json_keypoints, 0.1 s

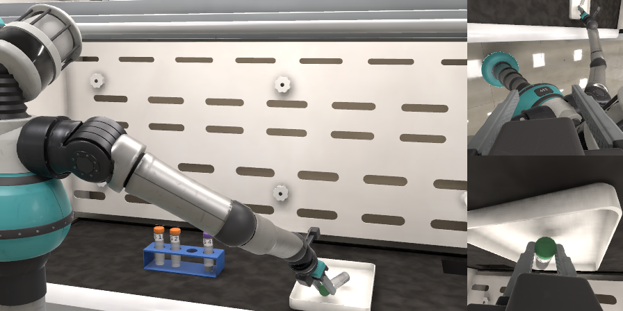R 487 -554 38, 66 -28 -70, 39 92 0, 29. L 180 113 581, 0 -52 -85, 5 -85 52, 80. Camera -904 -717 661, 94 28 -19, 28 -96 0
{"right": {"points": [408.8, -520.1, 122.0, 477.9, -575.9, 37.8, 496.9, -531.1, 37.8]}, "left": {"points": [179.9, 175.9, 682.9, 182.9, 70.4, 606.9, 177.8, 155.5, 554.5]}}

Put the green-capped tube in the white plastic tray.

{"right": {"points": [408.8, -519.4, 109.8, 483.3, -563.0, 25.8, 491.5, -544.0, 25.7]}, "left": {"points": [179.7, 176.0, 683.0, 182.7, 70.6, 607.0, 177.6, 155.6, 554.6]}}
